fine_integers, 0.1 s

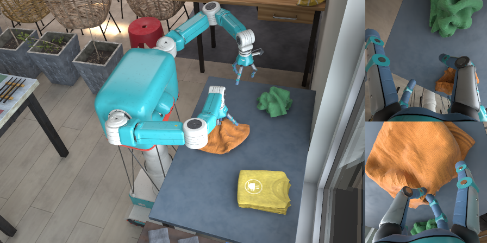R 365 84 89, 0 10 -99, 0 99 10, 0, tips 0 -7 121, 76 0 122, 0 6 121, -84 0 118. L 431 336 199, 0 -1 -100, 98 -18 0, 70, tips 0 42 123, 96 0 109, 0 -42 123, -96 0 109. Base. Camera 697 -1001 1369, -30 60 -74, 94 32 -12
36522,8409,8882,16,31335,1579,0,0,-696,12081,7574,0,12182,0,579,12083,-8400,0,11820,43114,33631,19934,24112,20067,-44,7011,0,4151,12304,9619,0,10862,0,-4200,12291,-9619,0,10862,0,0,0

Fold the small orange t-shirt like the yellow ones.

36454,7012,11054,18,31291,2275,0,0,1839,9930,7564,0,12181,0,-2820,8516,-8496,0,11787,43101,33625,19934,24114,20067,-39,7001,0,4207,12282,9544,0,10920,0,-4186,12296,-9543,0,10919,6,0,0
